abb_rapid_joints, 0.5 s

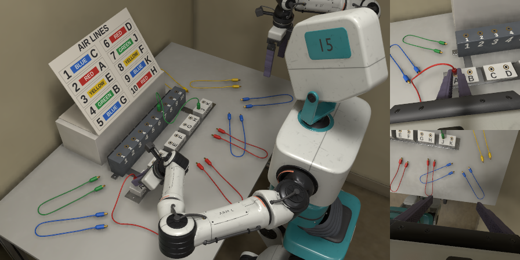R joints -4 122 37 114 -46 102 -139, 306 -316 304, 0 0 -100, 0 -100 0, 128. L joints 106 56 -119 119 -131 58 -100, 555 246 66, 64 0 -77, 1 -100 0, 13. Torso joints 309. Base. Camera -19 857 1173, 34 -60 -72, -87 -50 1
T_ROB_R: MoveAbsJ [-3.7,122.3,37.5,114.1,-46.3,101.7,-138.9], vmax, fine, tool0;
T_ROB_R: g_MoveTo 128.0;
T_ROB_L: MoveAbsJ [105.8,55.7,-118.6,119.3,-131.3,58.2,-100.0], vmax, fine, tool0;
T_ROB_L: g_MoveTo 13.5;
Set_torso [308.8];
Set_base [0.0,0.0,0.0];

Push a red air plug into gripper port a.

T_ROB_R: MoveAbsJ [-3.8,122.4,37.5,114.0,-46.3,101.6,-139.0], vmax, fine, tool0;
T_ROB_L: MoveAbsJ [104.4,55.4,-118.8,118.8,-132.8,57.6,-99.2], vmax, fine, tool0;
T_ROB_L: g_MoveTo 0.5;
